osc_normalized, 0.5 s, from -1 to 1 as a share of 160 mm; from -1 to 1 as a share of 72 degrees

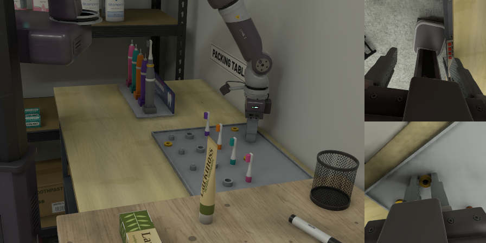R 125 -672 19, 0 0 -100, -100 7 0, 22. L 334 103 327, 0 0 -100, 0 -100 0, 94. Base. Camera -1050 -503 549, 92 3 -39, 5 -100 5

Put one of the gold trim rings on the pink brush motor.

[0.048, 0.052, 0.122, -0.004, -0.003, 0.014, 1.00, 0.000, 0.000, 0.000, 0.000, 0.000, 0.000, -1.00, 0.000, 0.000, 0.000]
